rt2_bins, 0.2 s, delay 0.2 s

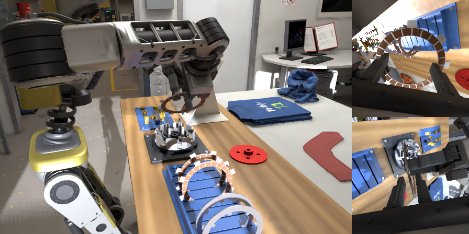R 284 -312 264, 13 70 -71, 13 69 71, 21. L 294 -266 224, -13 -70 -71, 65 47 -59, 81. Base. Camera -13 -915 468, 37 85 -37, 91 -41 -2

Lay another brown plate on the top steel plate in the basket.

0 127 122 131 127 128 128 204 129 133 125 135 129 131 64 128 128 128
